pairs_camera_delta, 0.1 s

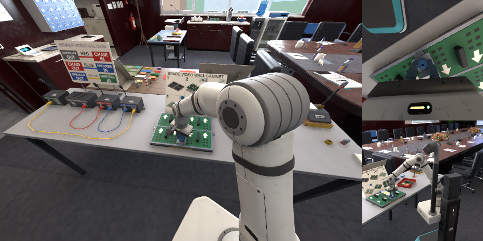R 1 105 702, 0 70 71, -85 -38 37, 27. Base. Camera 1428, 0 -70 -71

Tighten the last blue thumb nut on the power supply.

position x=-1 y=+0 z=+0 rotation rx=+0.0 ry=+21.0 rz=+21.5 grip=-27 | base forward=+0 left=+0 turn_left=+0.0
